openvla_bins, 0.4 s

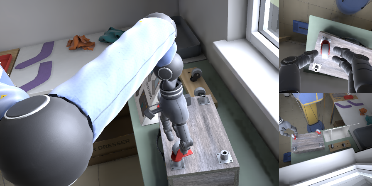R 118 142 934, 18 79 58, -31 -51 80, 42, tips 0 -33 177, 15 32 178, -15 32 178. Camera 1657, -14 -81 -57

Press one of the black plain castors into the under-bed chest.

138 66 150 129 131 132 71 128 128 128 128 128 128 128 128 128
